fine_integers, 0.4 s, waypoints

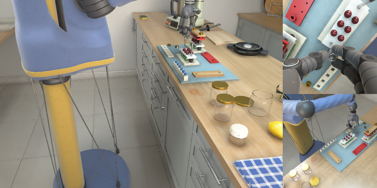R 738 44 1100, 0 0 -100, -96 -27 0, 4, tips 0 -13 177, 15 13 178, -15 14 178. Base. Camera -206 -1273 1518, 37 79 -48, 91 -42 0
73770,4435,109974,-25002,18975,-33,414,0,-1334,17653,1517,1257,17779,-1517,1402,17794,0,0,0

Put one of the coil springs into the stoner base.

73838,4514,103650,-24984,18964,-40,0,0,-761,17438,1517,935,17658,-1517,791,17588,1,7,-2
